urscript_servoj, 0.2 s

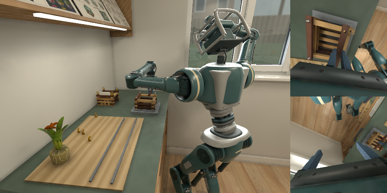R joints 161 39 -113 98 -34 109 -123, 302 -183 457, 0 0 -100, 0 100 0, 110. L joints 88 39 -79 94 -91 100 16, 490 182 157, 0 0 -100, -62 -79 0, 15. Torso joints 384. Base. Camera -574 776 550, 84 -43 -34, -46 -89 -2
servoj([2.8077, 0.6827, -1.9688, 1.7076, -0.5982, 1.8952, -2.1482]) # right
rq_move(0) # right
servoj([1.5380, 0.6857, -1.3803, 1.6426, -1.5886, 1.7448, 0.2852]) # left
rq_move(220) # left
set_torso([0.384])
set_base([0.000, 0.000, 0.0000])

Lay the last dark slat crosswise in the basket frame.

servoj([1.5292, 0.6722, -1.3819, 1.6855, -1.5890, 1.7395, 0.3421]) # left
rq_move(255) # left
